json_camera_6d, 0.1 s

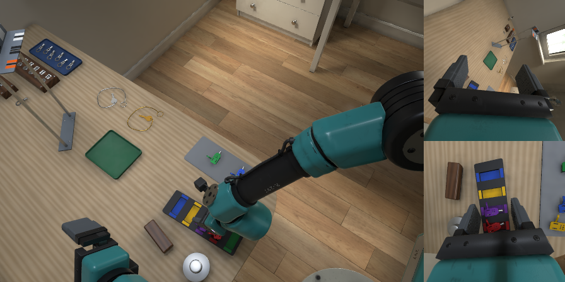R -16 195 802, -51 14 85, 51 -75 43, 60. L -205 179 443, -73 -18 66, 9 -98 -17, 94. Camera 878, -5 -50 -87
{"right": {"position": [-0.016, 0.195, 0.802], "rotation": [-0.695, -0.649, -0.311, 0.508, -0.749, 0.425], "gripper": 0.060}, "left": {"position": [-0.205, 0.179, 0.443], "rotation": [-0.675, 0.060, -0.736, 0.095, -0.981, -0.167], "gripper": 0.094}}

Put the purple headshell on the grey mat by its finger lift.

{"right": {"position": [-0.037, 0.219, 0.821], "rotation": [-0.720, -0.628, -0.296, 0.493, -0.763, 0.418], "gripper": 0.060}, "left": {"position": [-0.205, 0.179, 0.444], "rotation": [-0.675, 0.060, -0.735, 0.095, -0.981, -0.168], "gripper": 0.094}}
